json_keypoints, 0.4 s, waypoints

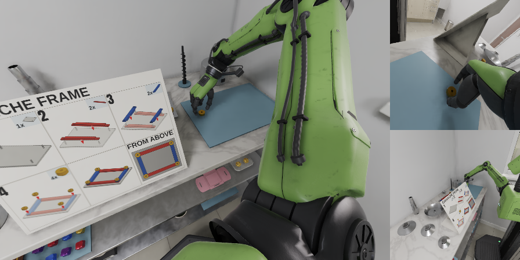R 475 -367 36, 0 0 -100, 5 100 0, 26, tips 15 18 124, 15 75 126, 7 44 74, -10 40 66. Base. Head -38 48. Camera 112 -49 448, 53 -41 -74, -62 -79 0
{"arm": {"points": [474.6, -367.5, 155.9, 473.5, -390.5, 35.9, 475.6, -344.4, 35.9], "thumb": [15.0, 18.4, 124.3], "index": [15.2, 75.4, 125.5], "middle": [6.7, 43.7, 74.3], "ring": [-10.2, 40.4, 66.0]}, "base": [0.0, 0.0, 0.000], "head": [-0.663, 0.839]}

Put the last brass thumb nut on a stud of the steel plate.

{"arm": {"points": [474.9, -367.2, 146.2, 472.4, -390.3, 26.2, 477.1, -344.1, 26.3], "thumb": [15.1, 18.2, 124.3], "index": [15.3, 75.5, 125.5], "middle": [6.6, 43.7, 74.4], "ring": [-10.3, 40.4, 65.6]}}
